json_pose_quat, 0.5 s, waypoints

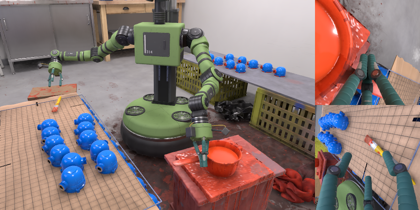R 233 -652 294, 73 34 -59, 10 -91 -41, 63. L 728 338 246, 61 20 -77, 73 25 64, 2. Camera 1415 344 807, -87 -23 -43, -25 97 0
{"right": {"position": [0.233, -0.652, 0.294], "rotation": [0.211, -0.890, 0.039, -0.402], "gripper": 0.063}, "left": {"position": [0.728, 0.338, 0.246], "rotation": [0.200, 0.549, 0.763, 0.277], "gripper": 0.002}}

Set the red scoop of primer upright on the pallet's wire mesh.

{"left": {"position": [0.644, 0.263, 0.245], "rotation": [0.174, 0.540, 0.784, 0.253], "gripper": 0.000}}
